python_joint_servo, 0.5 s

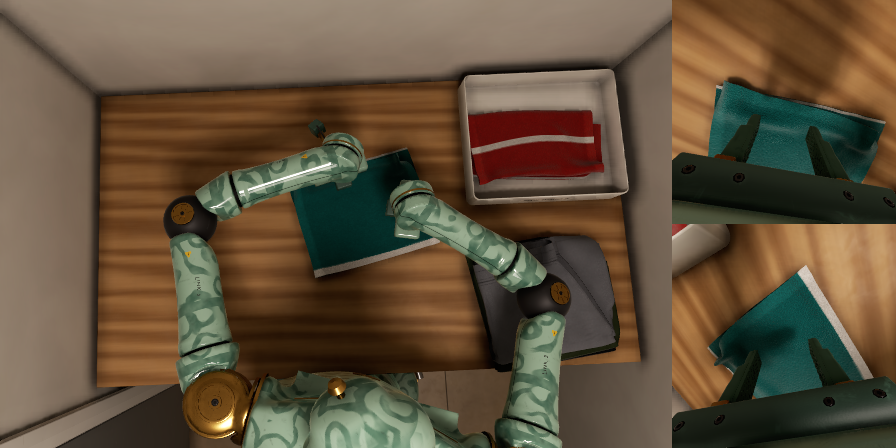R joints 85 8 -75 88 110 -125 21, 532 6 892, 11 -2 -99, -99 -13 -10, 60. L joints 91 33 -84 91 110 -109 -55, 583 172 879, 9 6 -99, 54 -84 0, 58. Torso joints 261. Base. Camera 318 103 2025, 13 4 -99, 25 -97 0
right.servo_j([1.479, 0.143, -1.313, 1.535, 1.915, -2.190, 0.367])
right.gripper.move(0.060)
left.servo_j([1.595, 0.578, -1.472, 1.591, 1.918, -1.905, -0.958])
left.gripper.move(0.058)
torso.move(0.261)
base.move(0.000, 0.000, 0.000)

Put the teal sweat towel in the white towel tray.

right.servo_j([1.536, 0.101, -1.411, 1.509, 2.040, -2.194, 0.816])
left.servo_j([1.583, 0.534, -1.450, 1.486, 1.979, -1.904, -1.022])
left.gripper.move(0.061)
torso.move(0.260)
